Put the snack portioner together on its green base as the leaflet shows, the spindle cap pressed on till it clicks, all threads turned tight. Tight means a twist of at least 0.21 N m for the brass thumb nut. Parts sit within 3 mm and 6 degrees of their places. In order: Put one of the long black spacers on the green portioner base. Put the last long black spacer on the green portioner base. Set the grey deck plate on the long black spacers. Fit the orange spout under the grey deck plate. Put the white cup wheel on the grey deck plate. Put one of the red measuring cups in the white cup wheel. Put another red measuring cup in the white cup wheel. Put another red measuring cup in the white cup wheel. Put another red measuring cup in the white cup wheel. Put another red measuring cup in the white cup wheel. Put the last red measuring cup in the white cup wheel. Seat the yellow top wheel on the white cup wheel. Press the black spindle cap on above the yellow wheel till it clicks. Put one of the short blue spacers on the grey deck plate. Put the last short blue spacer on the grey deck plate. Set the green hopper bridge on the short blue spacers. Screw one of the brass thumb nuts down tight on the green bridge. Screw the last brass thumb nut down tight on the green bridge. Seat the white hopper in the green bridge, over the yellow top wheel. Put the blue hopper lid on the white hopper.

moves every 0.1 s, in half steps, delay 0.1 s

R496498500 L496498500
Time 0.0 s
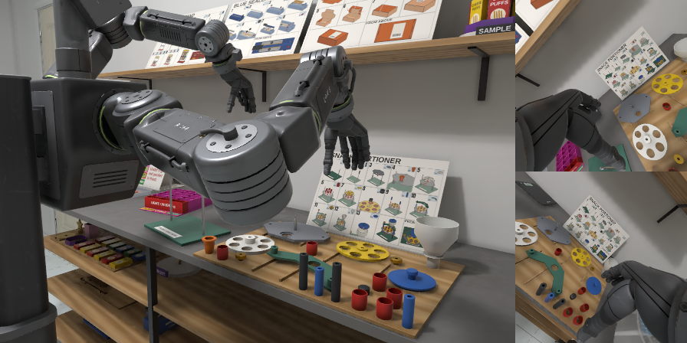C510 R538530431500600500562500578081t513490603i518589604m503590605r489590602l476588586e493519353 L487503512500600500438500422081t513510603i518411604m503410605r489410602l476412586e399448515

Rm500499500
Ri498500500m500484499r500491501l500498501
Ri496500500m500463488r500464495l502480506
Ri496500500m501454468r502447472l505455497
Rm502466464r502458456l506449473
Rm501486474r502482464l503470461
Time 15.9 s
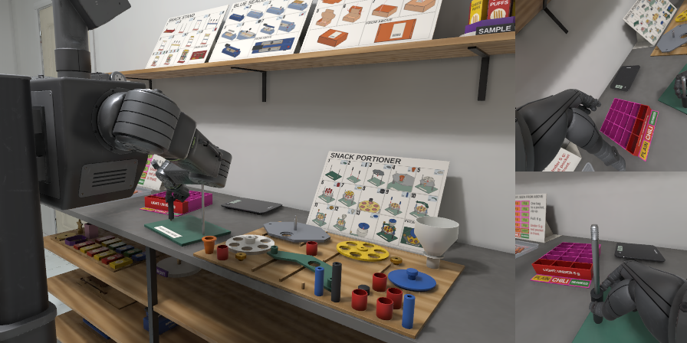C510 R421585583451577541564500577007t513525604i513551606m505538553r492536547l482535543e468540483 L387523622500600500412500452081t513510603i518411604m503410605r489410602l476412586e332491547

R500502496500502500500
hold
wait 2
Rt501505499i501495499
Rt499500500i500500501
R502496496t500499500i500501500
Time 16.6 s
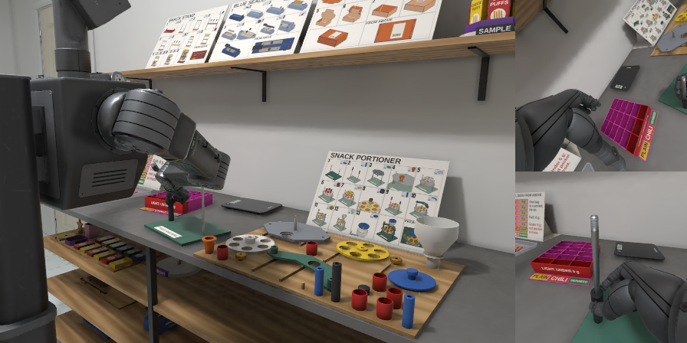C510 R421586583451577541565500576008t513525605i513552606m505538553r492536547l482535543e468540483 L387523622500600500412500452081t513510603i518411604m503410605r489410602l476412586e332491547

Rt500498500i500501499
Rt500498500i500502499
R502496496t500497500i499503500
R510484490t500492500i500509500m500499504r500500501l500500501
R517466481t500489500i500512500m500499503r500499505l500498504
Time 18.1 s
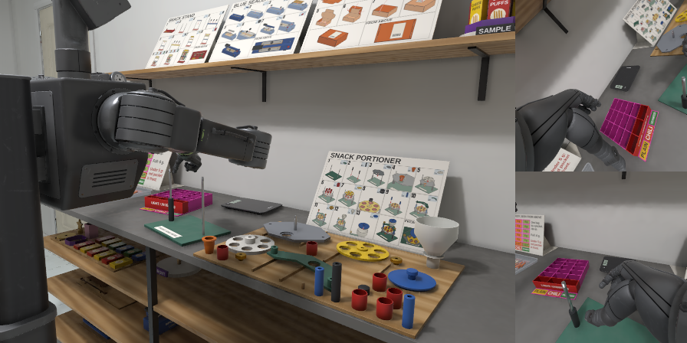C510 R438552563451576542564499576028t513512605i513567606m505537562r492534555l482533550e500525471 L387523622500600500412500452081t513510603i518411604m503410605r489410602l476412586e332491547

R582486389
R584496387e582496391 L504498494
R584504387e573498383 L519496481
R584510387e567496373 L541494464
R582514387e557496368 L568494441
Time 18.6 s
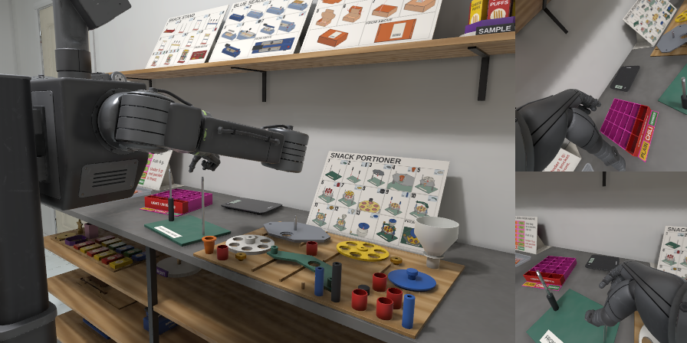C510 R456550540451577542564500577028t513512605i513567606m505537562r492534555l482533550e518525448 L389523620500600500412500452081t513510603i518411604m503410605r489410602l476412586e332491546

R584518387498498500500e546492360 L587492426500502500500
R582524389e538492350 L601492416
R582526389e524490347 L607490412
R582528389e512484341 L608492410
R582528389e498478342 L608490410
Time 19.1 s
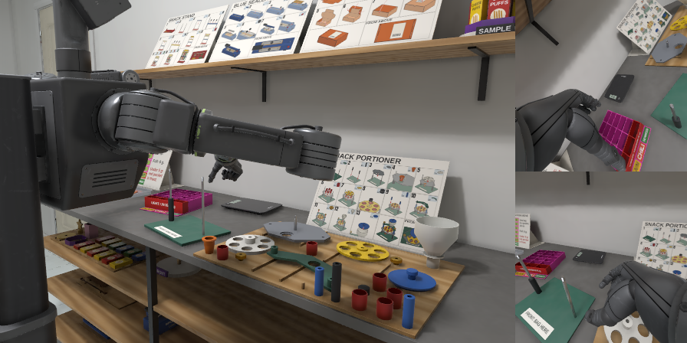C510 R473554517451577541564500577028t513512605i513567606m505537562r492534555l482533550e525523416 L408522605499600500412500452081t513510603i518411604m503410605r489410602l476412586e333487546

R582528389e486470340 L608492410
R582530391500498500500 L609492412
R582530391 L605494414
R582530391 L599498420e560462506
R582528391 L577510435
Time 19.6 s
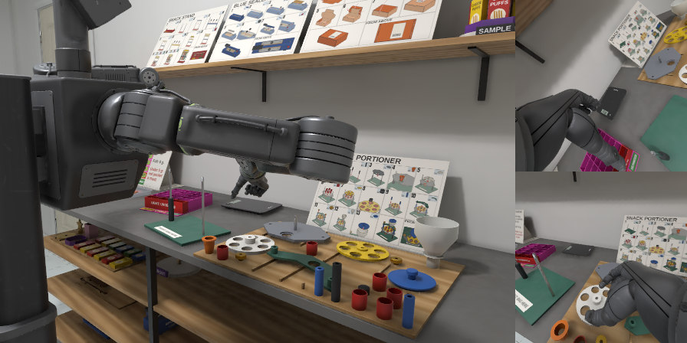C510 R491560494450577541563500578028t513512605i513567606m505537562r492534555l482533550e520516384 L431521587499600500412499452081t513510603i518411604m503410605r489410602l476412586e343480548

R580528391 L554518454
R580528393498498502500 L527518475
R578528395 L510508490
R580526395
R580526395500500498500e450484444 L498500498
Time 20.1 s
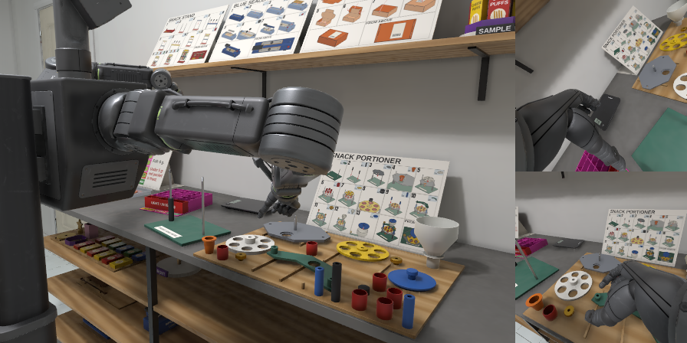C510 R509567471449576540562501578028t513512605i513567606m505537562r492534555l482533550e508507365 L441523580500600500412500452081t513510603i518411604m503410605r489410602l476412586e348477548

R578528395
R570530403
R555534424
R536536449
R519526471
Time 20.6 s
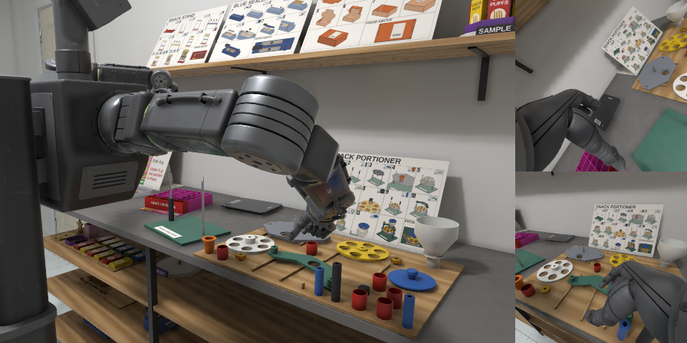C510 R525573452450577540563500578028t513512605i513567606m505537562r492534555l482533550e500508357 L441523579500600500412500452081t513510603i518411604m503410605r489410602l476412586e348478548

hold
hold
hold
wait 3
R496500504 L496500500
hold
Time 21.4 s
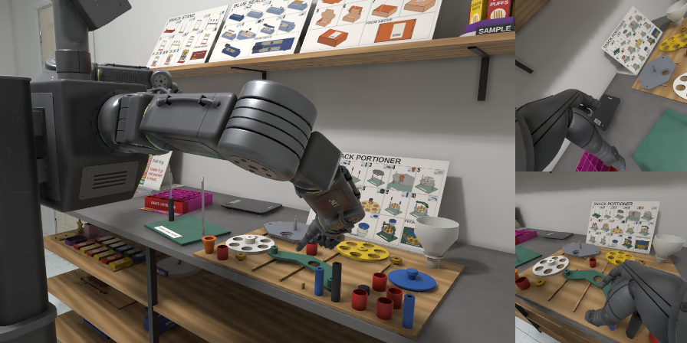C510 R526576449450577540562501578028t513512605i513567606m505537562r492534555l482533550e500509357 L441523580500600500412500452081t513510603i518411604m503410605r489410602l476412586e348478548

hold
L498498500
hold
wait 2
B501496499
B505484497
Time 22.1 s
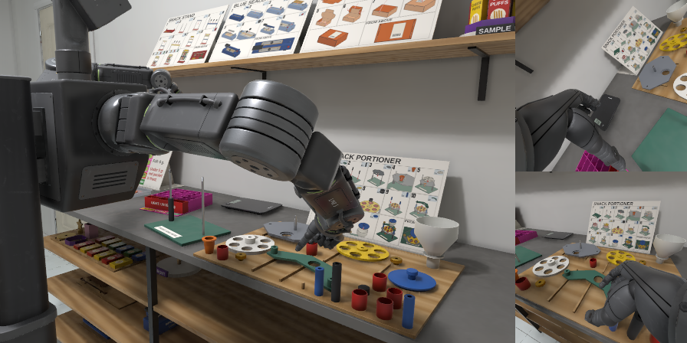C510 R526576450450577540562501578028t513512605i513567606m505537562r492534555l482533550e501509357 L441523580500600500412500452081t513510603i518411604m503410605r489410602l476412586e349478548

B509470494
B511462493
R512506492502500502500 B510464493
B507474495
L486498503500500498500
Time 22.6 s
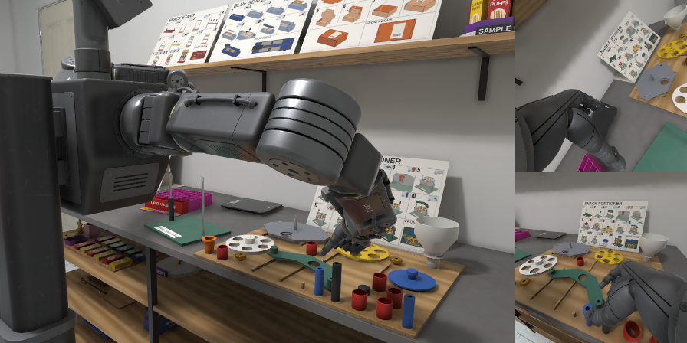C510 R543577440450576541564501577028t513512605i513567606m505537562r492534555l482533550e514509348 L461523572499600500411499454081t513510603i518411604m503410605r489410602l476412586e367478543

L476500507
hold
hold
hold
R508504496
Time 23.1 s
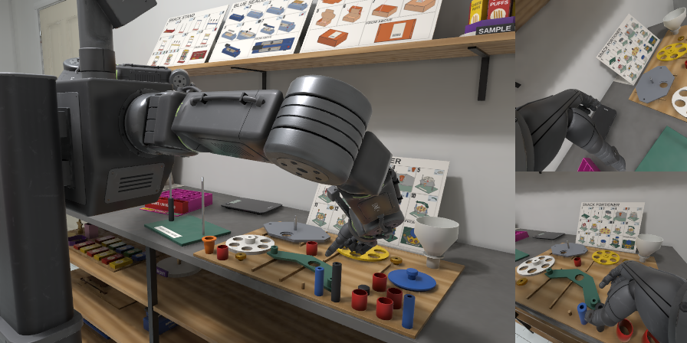C510 R541576441451577541564500577028t513512605i513567606m505537562r492534555l482533550e515509348 L459523573500600500411500454081t513510603i518411604m503410605r489410602l476412586e366478543

hold
hold
hold
hold
hold
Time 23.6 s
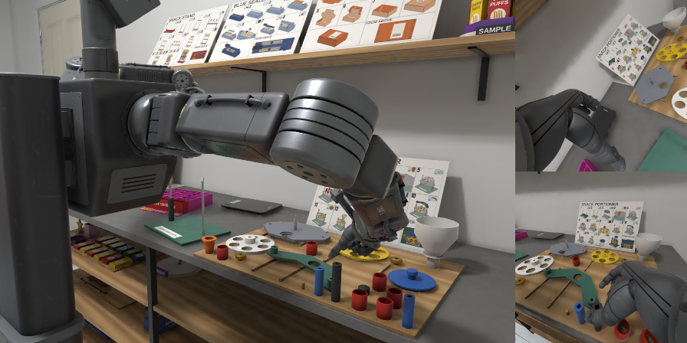C510 R542576440451577541564500577028t513512605i513567606m505537562r492534555l482533550e515509348 L460523572500600500411500454081t513510603i518411604m503410605r489410602l476412586e367478543

hold
R500524498t500502500i500498500
R498546498t500505500i500495500
R498560498t500505500i500495500
R500556498t500505500i500494500
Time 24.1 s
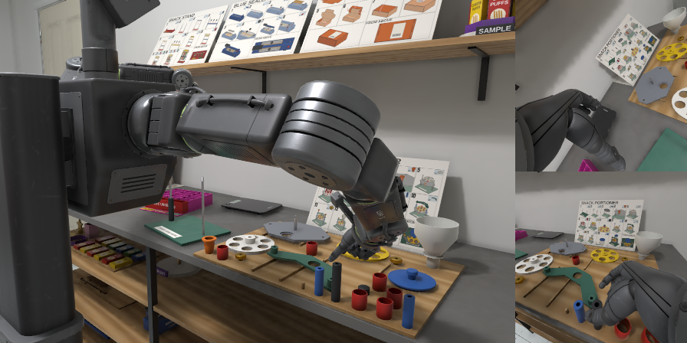C510 R542581440450576541564500577023t513515605i513564606m505537562r492534555l482533550e517511350 L460523572500600500411500455081t513510603i518411604m503410605r489410602l476412586e367478543

R500536498t500505500i500494500
Rt500505500i500494500
R498504498t500505500i500494500
Rt500505500i500494500
Rt500505500i500494500
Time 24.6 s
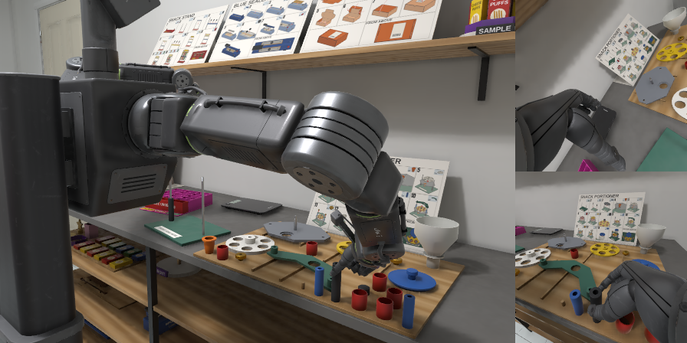C510 R542587440450576541564500577012t513522605i513555606m505537562r492534555l482533550e518512351 L460523572500600500411500455081t513510603i518411604m503410605r489410602l476412586e366478542

Rt500505500i501493500
Rt500504499i501495499
Rt500508498i501492497m500500498r500500498l500501499
Rt501511497i502490496m500500497l501500498
Rt501509497i501492497r500500497l501500498
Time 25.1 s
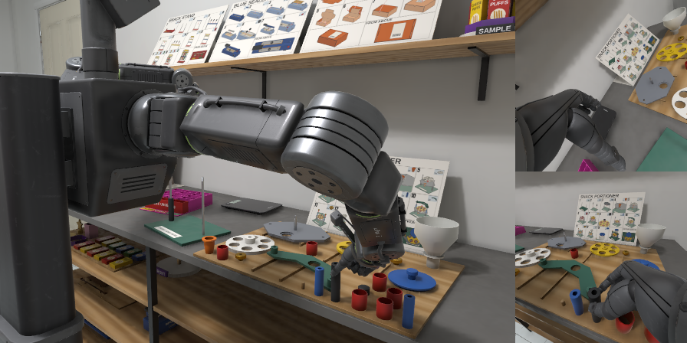C510 R543587440450577541564500577008t513524605i513551606m505537561r492534554l482533549e518512352 L460523572500600500411500455081t513510603i518411604m503410605r489410602l476412586e367478543

Rt501511497i501490497m500500497l500500498
Rr499500498l500500498
Rm500500497r499500498l500500498
hold
R498488500m500500497r500500498l500501498
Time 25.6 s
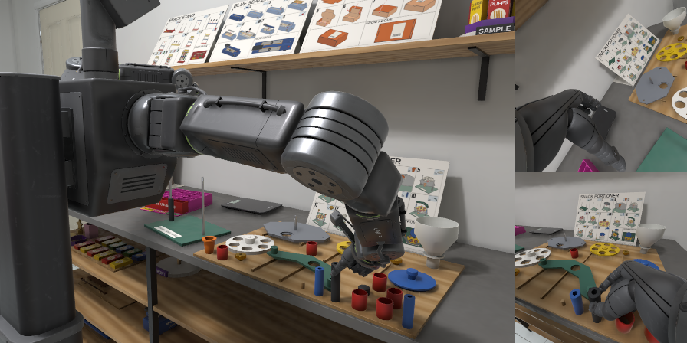C510 R542587440450577541564500577007t513524605i513551606m505537556r491534551l482533546e518512352 L460523572500600500411500455081t513510603i518411604m503410605r489410602l476412586e367478543

R498468500
R496440500m500500498r500501498
R494414502
R483402517t501511497i502489497m500501499r500501498l500501499
R462404542t501512497m500501499
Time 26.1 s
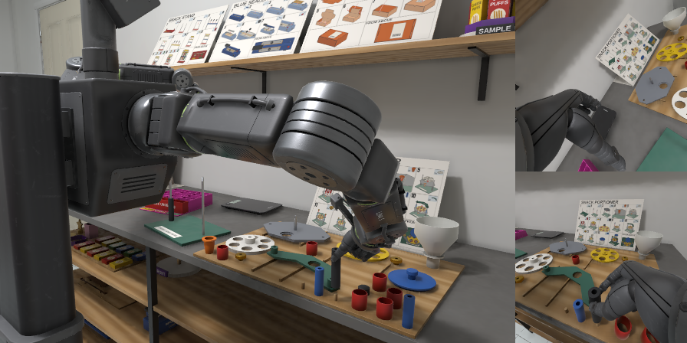C510 R542575441451577541564500577007t513525605i513551606m506537554r491535548l482534544e514508348 L460523572500600500411500455081t513510603i518411604m503410605r489410602l476412586e367478543

R441418568r500501499l500501499
R427432587r500501499
R420444597
R416454599
R414460600
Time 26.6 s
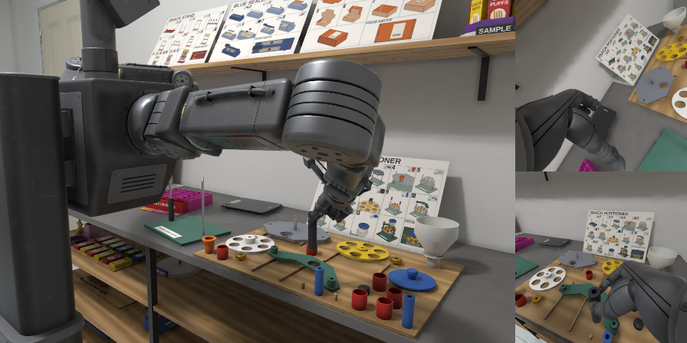C510 R527561458451577540564501577007t513525605i513552606m506538553r492536547l482535543e519504353 L460523572500600500411500454081t513510603i518411604m503410605r489410602l476412586e367478543

R414462600
R416462601
R416462601
R416464601e567556615
R416464601
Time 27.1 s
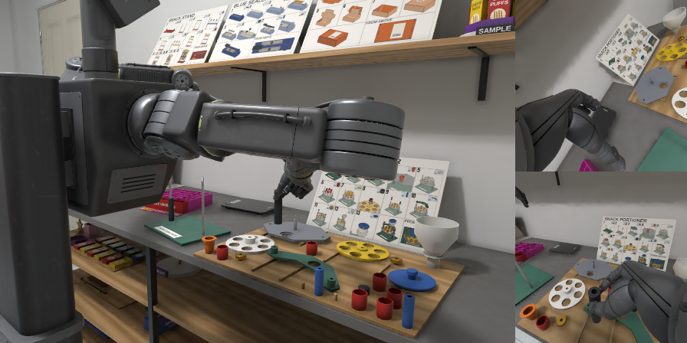C510 R509553479450577540564501577007t513525605i513552606m506538553r492536547l482535543e532515370 L460523572500600500411500454081t513510603i518411604m503410605r489410602l476412586e367478543

R416464601
R414464600
R414464600
R414464600e515526672
R414466600e501512672
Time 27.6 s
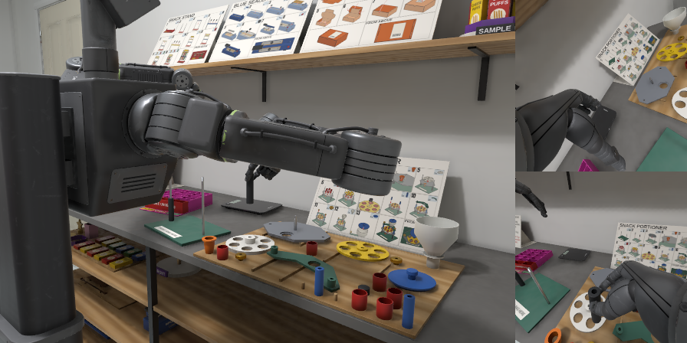C510 R491546501450577541564501577007t513525605i513552606m506538553r492536547l482535543e541524403 L460523572500600500411500454081t513510603i518411604m503410605r489410602l476412586e366478542

R414466600
R414466600
R414464600e464474652
R416464597e458446640
R416464597e449432630
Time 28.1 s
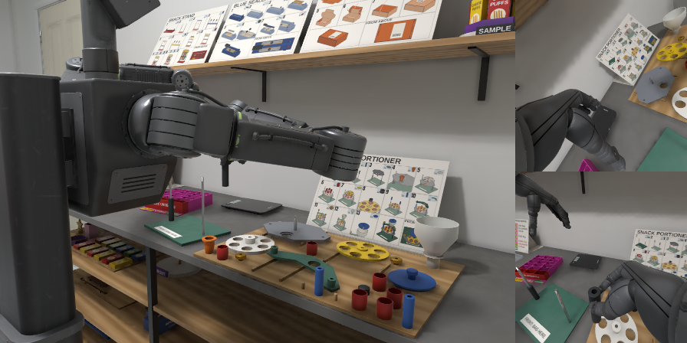C510 R473539523450577541564501577007t513525605i513552606m506538553r492536547l482535543e535521437 L460523572500600500411500455081t513510603i518411604m503410605r489410602l476412586e366478542

R418466595i502488496e445426616
R422468593e436436607
R435480577e443456580
R454498554
R475512529
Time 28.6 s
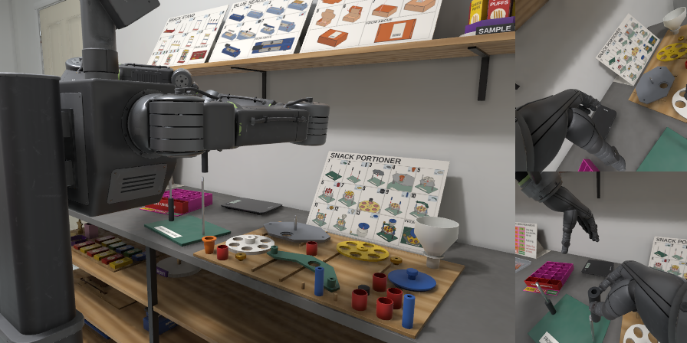C510 R457534541451577541564500577007t513525605i514551606m506538553r492536547l482535543e523509458 L460523573500600500411500454081t513510603i518411604m503410605r489410602l476412586e366478542

R492512510
hold
hold
hold
hold
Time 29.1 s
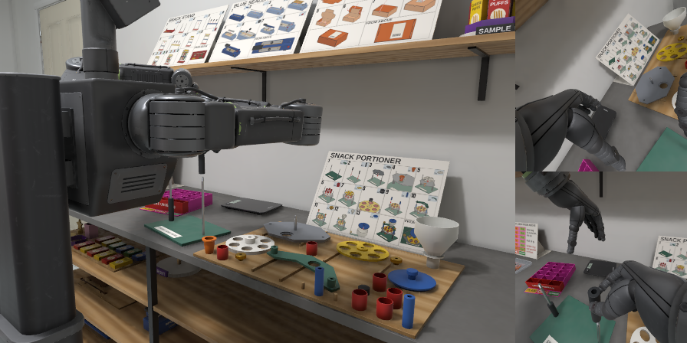C510 R456535543450577541564500577007t513525605i514551606m506538553r492536547l482535543e521510460 L460523572500600500411500455081t513510603i518411604m503410605r489410602l476412586e366478542

Rt502511497i501488496
hold
R502498494
hold
R502498494
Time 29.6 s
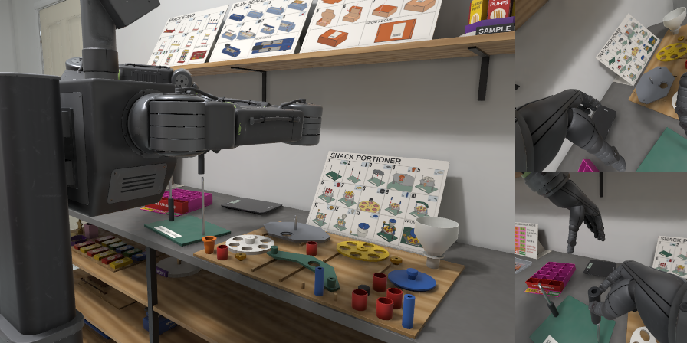C510 R456535543450577541564500577007t514525605i513551606m506538553r492536547l482535543e522510460 L460523572500600500411500455081t513510603i518411604m503410605r489410602l476412586e366478542

hold
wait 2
R504504496504500498500
R506510496508500498500
R504510496508500498500
hold
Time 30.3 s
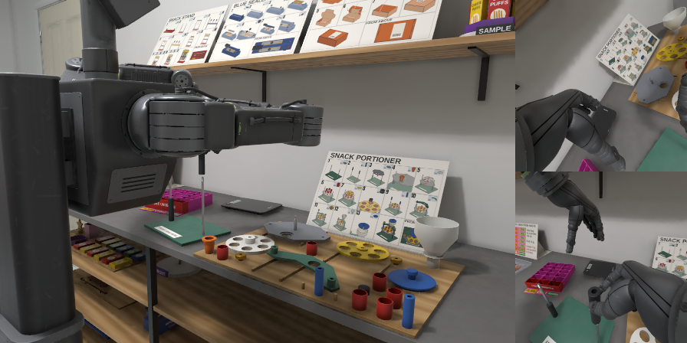C510 R457536543451576543564498577007t514525605i513551606m506538553r492536547l482535543e522512459 L460523572500600500411500455081t513510603i518411604m503410605r489410602l476412586e366478542

R500500496
hold
hold
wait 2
R500502496502500502500
R500506496
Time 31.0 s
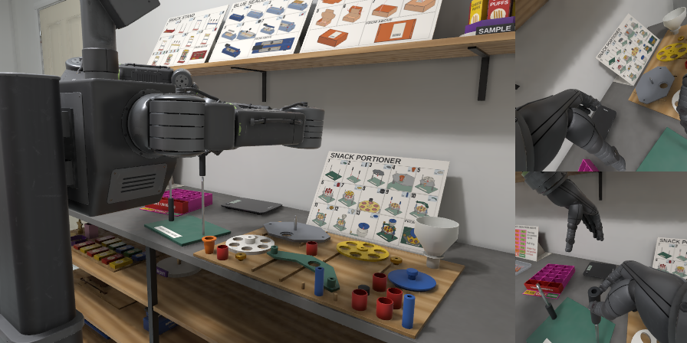C510 R457537543451575544564497577007t514525605i513551606m506538553r492536547l482535543e522512459 L460523572500600500411500455081t513510603i518411604m503410605r489410602l476412586e366478542

R500508496
R500510496500500500500
R500510496t500511497
R500512496
R500510496
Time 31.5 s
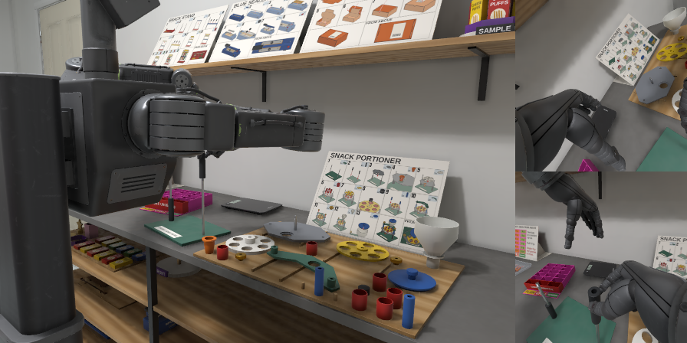C510 R457540543451575544564497577007t513525605i513551606m506538553r492536547l482535543e523514458 L460523572500600500411500455081t513510603i518411604m503410605r489410602l476412586e366478542

R500510496
R500510498
R500512498
hold
R500506496
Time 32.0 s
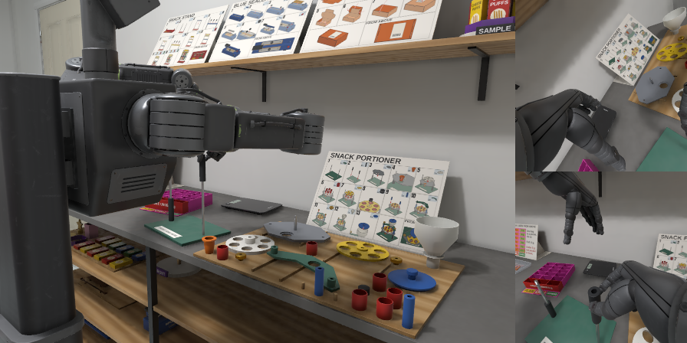C510 R457542543451575544564497577007t514525605i513551606m506538553r492536547l482535543e523516458 L460523572500600500411500455081t513510603i518411604m503410605r489410602l476412586e366478542

R500498496
hold
R498494498i501495498
Ri501495498
hold
